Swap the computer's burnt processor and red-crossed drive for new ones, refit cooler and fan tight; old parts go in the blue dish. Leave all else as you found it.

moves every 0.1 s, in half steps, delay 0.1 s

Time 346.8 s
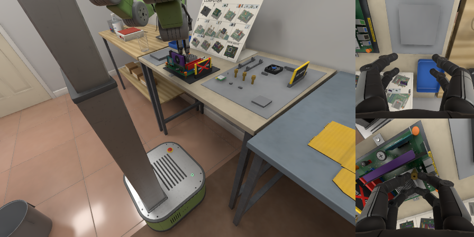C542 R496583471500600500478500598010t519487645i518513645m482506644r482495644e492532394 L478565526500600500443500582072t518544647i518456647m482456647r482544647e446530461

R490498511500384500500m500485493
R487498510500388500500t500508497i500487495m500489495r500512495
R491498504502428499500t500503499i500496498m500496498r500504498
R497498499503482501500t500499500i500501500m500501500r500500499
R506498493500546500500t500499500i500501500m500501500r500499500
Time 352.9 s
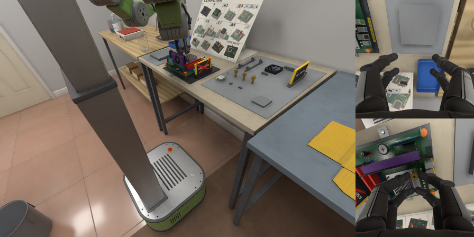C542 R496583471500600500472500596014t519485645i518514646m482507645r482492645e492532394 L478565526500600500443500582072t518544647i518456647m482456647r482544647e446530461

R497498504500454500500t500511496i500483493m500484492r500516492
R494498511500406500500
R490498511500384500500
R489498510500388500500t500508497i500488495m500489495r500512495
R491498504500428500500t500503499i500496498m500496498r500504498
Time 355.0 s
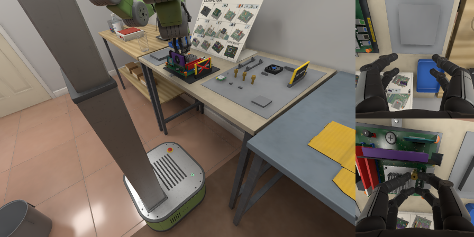C542 R495583473500600500426500567010t519486645i518513646m482506645r482494645e492530396 L478565526500600500443500582072t518544647i518456647m482456647r482544647e446530461

R499498498502482499500t500500501i500501500m500501500r500499500
R505498491500544500500t500499500i500501500r500499500
R509498487500594500500
R510500484500616500500t500499500m500501500r500499500
R508500483500612500500t500502500i500501500m500505501r500495501
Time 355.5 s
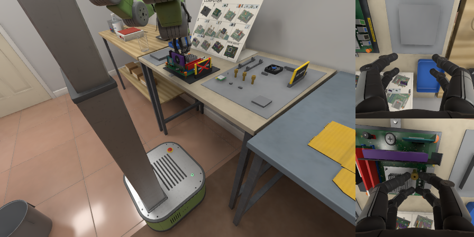C542 R496583472500600500445500583014t519485646i518515646m482508645r482493645e492531396 L478565526500600500443500582072t518544647i518456647m482456647r482544647e446530461

R505498487500572500500t500501500i500496499m500498500r500502500
R501498493500518500500t500506498i500489496m500492496r500508496
R495498504500454500500t500511495i500482492m500482491r500518491
R493498512500406500500t500511495i500481492m500484492r500517492
R490498511500384500500
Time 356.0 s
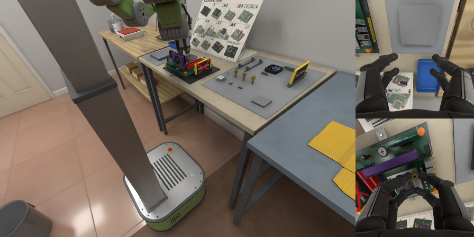C542 R496583471500600500461500592010t519487645i518513645m482506644r482495644e492532394 L478565526500600500443500582072t518544647i518456647m482456647r482544647e446530461

R487498510500388500500t500508497i500487495m500488495r500512495
R491498504500428500500t500503499i500495498m500496498r500504498
R497498499501480502500t500499500i500501500m500500499r500499500
R505498491501546502500t500499500i500502500m500501500r500498500
R511498486502594499500t500501500i500499500m500499500r500500499
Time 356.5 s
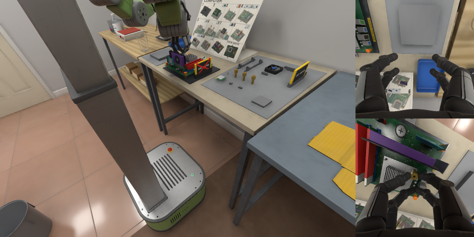C542 R494583473500600500417500555013t519485646i518514646m482507645r482493645e491530397 L478565526500600500443500582072t518544647i518456647m482456647r482544647e446530461

R511500481499616498500t500501499i500500499m500500499r500500499
R508500483500612500500t500501500i500498500m500501501r500499501
R504498489500572500500t500505498i500490497m500494498r500507498
R502498495500518500500t500510496i500484493m500487494r500514494
R497498504500454500500t500512495i500482492m500485492r500516492
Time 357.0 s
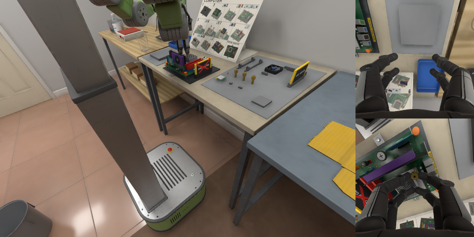C542 R497583470500600500483500599011t519486645i518513646m482507645r482494645e492532394 L478565526500600500443500582072t518544647i518456647m482456647r482544647e446530461

R494498510500406500500m500485492
R490498511500384500500m500485493
R487498510500388500500t500508497i500487495m500489495r500511495
R491498504500428500500t500503499i500495498m500496498r500504498
R497498499502482499500t500499500i500501500m500501500r500499500
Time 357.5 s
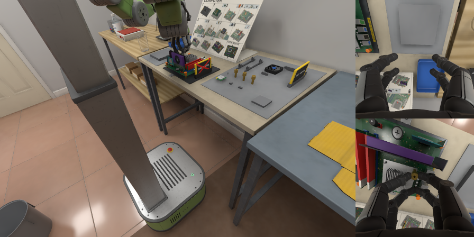C542 R495583473500600500416501554010t519487645i518513645m482506644r482495644e491530397 L478565526500600500443500582072t518544647i518456647m482456647r482544647e446530461

R505498491502546499500t500499500i500501500m500501500r500499500
R509498487501594502500t500501500i500499500m500499500r500501500
R510498484501616502500t500500499i500500499m500500499r500500499
R509498482500612500500t500499500i500500501m500503501r500498501
R505498487500572500500t500504499i500493498m500496499r500505499
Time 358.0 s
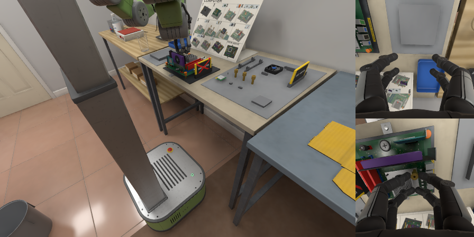C542 R496583471500600500463500593014t519485646i518515646m482508644r482493645e492531395 L478565526500600500443500582072t518544647i518456647m482456647r482544647e446530461

R500500496500518500500t500510497i500485494m500488495r500512495
R495500504500454500500t500512496i500481492m500484493r500516492
R494498510500406500500t500507497i500489495m500491496r500509495
R490498511500384500500t500505498i500491497m500494497r500506497
R487498510500388500500t500504499i500493498m500495498r500505498
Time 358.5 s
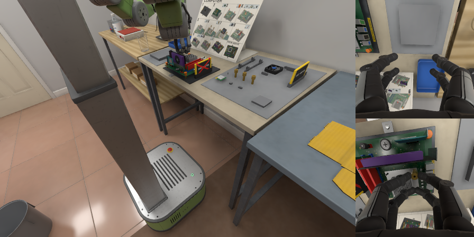C542 R496583472500600500442500582010t519487645i518513646m482506644r482495644e492531395 L478565526500600500443500582072t518544647i518456647m482456647r482544647e446530461

R491498504500428500500t500501499i500497499m500498499r500502499
R497498499502482499500t500500499i500500499m500500499r500500499
R505498491502546499500t500499500i500501500m500501500r500499500
R511498486500594500500t500501500
R512500483500616500500t500499500i500501500
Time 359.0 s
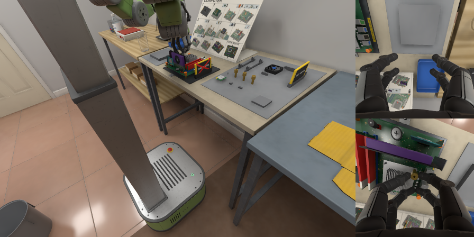C542 R495583473500600500428500569014t519485646i518515646m482508644r482493645e491530396 L478565526500600500443500582072t518544647i518456647m482456647r482544647e446530461

R508500483500612500500t500499500m500503501r500498501
R503498488500572500500t500504499i500492498m500496499r500505499
Rt500510497i500485494m500488495r500511495
Rt500512495i500482492m500484492r500516492
Rm500486493
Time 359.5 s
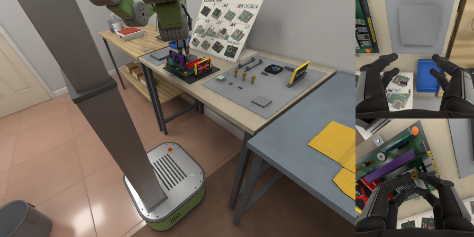C542 R497583470500600500484500599010t519487645i518513645m482506644r482495644e492532394 L478565526500600500443500582072t518544647i518456647m482456647r482544647e446530461

Rt500511495i500482492m500485493r500515492
Ri500482493r500515493
R499498498500494500500
R499498503500468500500m500486493
R496498506500438500500
R494498507500422500500t499510496i500484493m500487494r500513493
R494498507500426500500t500507497i500488495m500491496r500510495
